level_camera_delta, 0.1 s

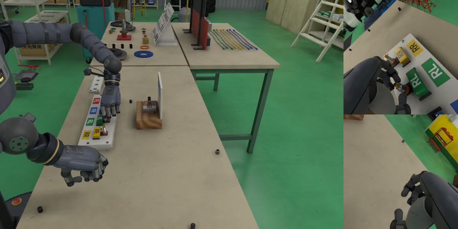R -196 497 474, 6 100 3, 87 -6 48, 15, tips 17 26 106, 17 68 108, 7 44 74, -10 40 66, -21 39 59. L -243 583 898, -1 100 -4, -3 4 100, 12, tips 17 -28 107, 18 -66 108, 6 -44 74, -10 -40 64, -22 -40 58. Base. Camera 621, 2 52 85, 100 -3 0

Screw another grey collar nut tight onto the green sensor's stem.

R500500500500500500499t500499501i500500500m500500500r500500500l500500500 L500500500499468498499t500500500i500501500m500500501r500500501l500500500 B500500500
